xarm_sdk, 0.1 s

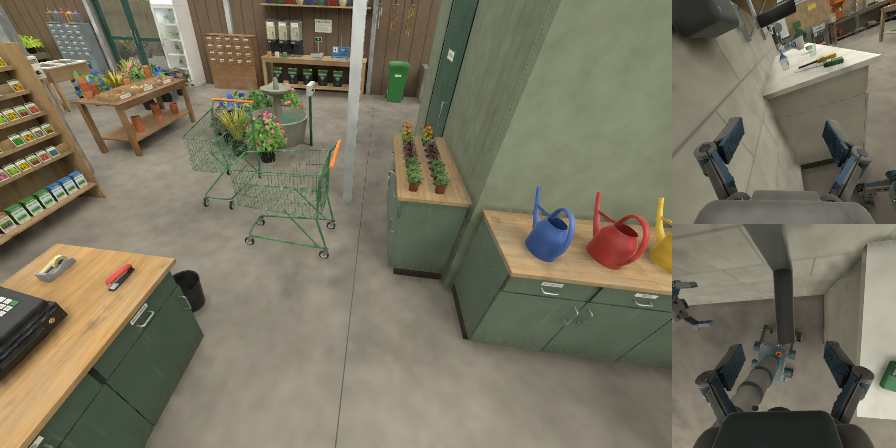R 400 -161 1156, 30 21 -93, 23 -96 -14, 96. L 420 101 997, 25 -97 -7, -90 -21 -38, 96. Base. Camera -3069 366 1985, -28 73 -62, 93 38 3
right.set_servo_cartesian([399.7, -161.4, 1156.3, -171.6, -19.8, 10.6])
right.set_gripper_position(850)
left.set_servo_cartesian([419.8, 101.4, 996.6, -100.6, -67.3, -155.5])
left.set_gripper_position(850)
base.move(0.0, 0.0, 0.0)

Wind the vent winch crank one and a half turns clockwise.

right.set_servo_cartesian([430.8, -151.0, 1129.3, -171.5, -19.7, 10.9])
right.set_gripper_position(549)
left.set_servo_cartesian([420.2, 101.4, 996.3, -100.6, -67.3, -155.5])
base.move(-0.1, 0.0, 0.0)
